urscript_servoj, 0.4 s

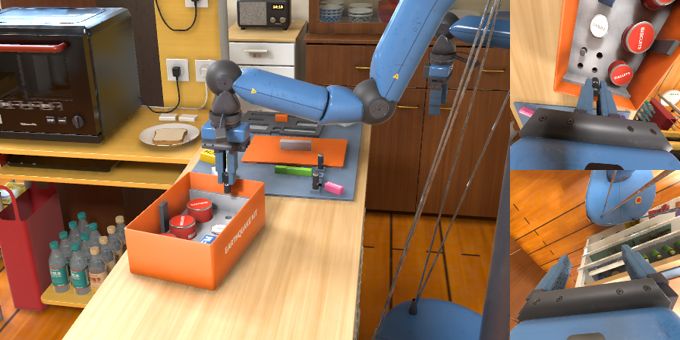R joints 1 -50 144 0 -94 -1, 145 -217 120, 0 0 -100, 0 100 0, 94. L joints 30 17 92 0 -108 -109, 477 443 126, 2 1 -100, 98 19 2, 13. Torso joints 794. Base. Camera -119 1525 707, 40 -82 -42, -90 -43 -3
servoj([0.0154, -0.8758, 2.5204, -0.0040, -1.6438, -0.0157]) # right
rq_move(0) # right
servoj([0.5213, 0.2922, 1.6098, 0.0012, -1.8801, -1.8968]) # left
rq_move(219) # left
set_torso([0.794])
set_base([0.000, 0.000, 0.0000])

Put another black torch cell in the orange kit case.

servoj([0.0176, -0.8767, 2.5204, -0.0045, -1.6426, -0.0179]) # right
servoj([0.5196, 0.2836, 1.4437, -0.0017, -1.7221, -1.8933]) # left
rq_move(235) # left
set_base([0.000, 0.000, 0.0001])
